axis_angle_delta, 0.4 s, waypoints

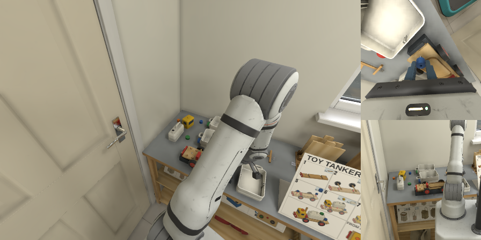R 69 -446 859, 31 -15 -94, 46 89 1, 24. Base. Head -51 39. Camera -22 83 1534, 49 -60 -63, -78 -63 0

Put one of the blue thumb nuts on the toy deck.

position: 0.0 0.0 -0.8; gripper: 1.3
base: 0.0 0.0 0.0
